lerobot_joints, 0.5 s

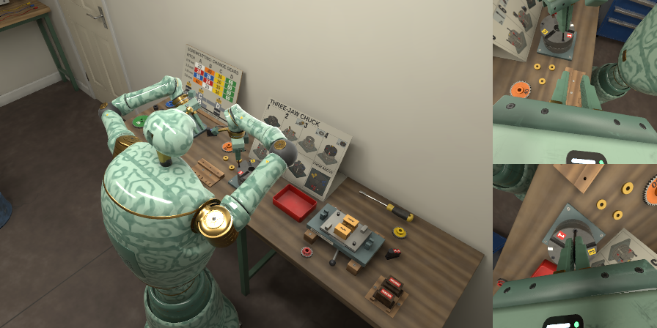R joints 116 3 -98 89 -105 100 -88, 445 53 153, -1 0 -100, 62 78 0, 5. L joints 70 76 -43 121 153 -92 -18, 397 230 231, 0 -71 -70, -100 0 0, 22. Torso joints 272. Base. Camera -298 -771 1212, 49 51 -71, 70 -72 -3
{"right_j1.pos": 115.6, "right_j2.pos": 3.1, "right_j3.pos": -98.4, "right_j4.pos": 89.0, "right_j5.pos": -104.8, "right_j6.pos": 99.7, "right_j7.pos": -88.3, "right_grip.pos": 4, "left_j1.pos": 70.4, "left_j2.pos": 76.3, "left_j3.pos": -42.7, "left_j4.pos": 121.1, "left_j5.pos": 153.3, "left_j6.pos": -91.6, "left_j7.pos": -18.3, "left_grip.pos": 20, "t1.pos": 271.7, "forward.pos": 0.0, "left.pos": 0.0, "turn_left.pos": 0.0}

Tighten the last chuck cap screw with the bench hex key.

{"right_j1.pos": 114.8, "right_j2.pos": 3.0, "right_j3.pos": -98.8, "right_j4.pos": 89.2, "right_j5.pos": -105.5, "right_j6.pos": 98.9, "right_j7.pos": -86.5, "right_grip.pos": 0, "left_j1.pos": 70.4, "left_j2.pos": 76.2, "left_j3.pos": -42.7, "left_j4.pos": 120.9, "left_j5.pos": 153.3, "left_j6.pos": -91.8, "left_j7.pos": -18.3, "left_grip.pos": 20, "t1.pos": 271.5, "forward.pos": 0.0, "left.pos": -0.1, "turn_left.pos": 0.0}
